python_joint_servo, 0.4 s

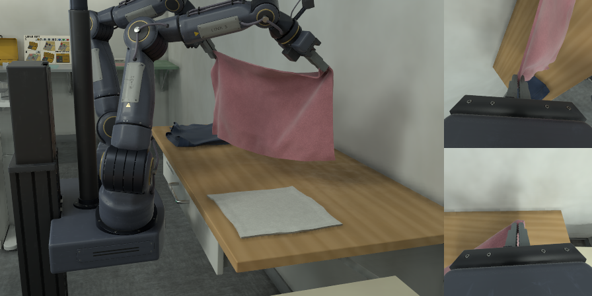R joints -73 46 -110 77 57 60 -36, 577 -185 1230, 79 6 -61, 8 -100 0, 3. L joints -1 -6 43 90 -47 87 -25, 383 177 1230, 61 25 -75, -65 -38 -66, 3. Torso joints 436. Base. Camera -44 -1271 1354, 29 91 -28, 95 -30 3
right.servo_j([-1.275, 0.810, -1.913, 1.339, 0.992, 1.055, -0.621])
right.gripper.move(0.003)
left.servo_j([-0.021, -0.111, 0.750, 1.579, -0.823, 1.521, -0.435])
left.gripper.move(0.003)
torso.move(0.436)
base.move(0.000, 0.000, 0.000)

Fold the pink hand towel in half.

right.servo_j([-1.302, 0.812, -1.922, 1.363, 0.990, 1.048, -0.625])
right.gripper.move(0.002)
left.servo_j([-0.022, -0.147, 0.746, 1.594, -0.793, 1.566, -0.417])
left.gripper.move(0.000)
